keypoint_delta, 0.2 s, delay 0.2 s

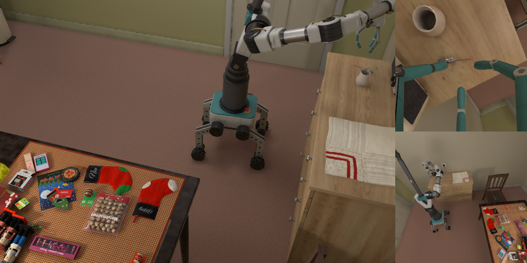R 880 1264 1813, 0 100 0, -22 0 98, 54, tips 0 -34 199, 29 16 199, -29 17 200. Base. Camera 2228, -1 72 69, 100 1 0

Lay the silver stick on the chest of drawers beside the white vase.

R497497501501500497499500505t500500500i500500500m500500500 B500500500
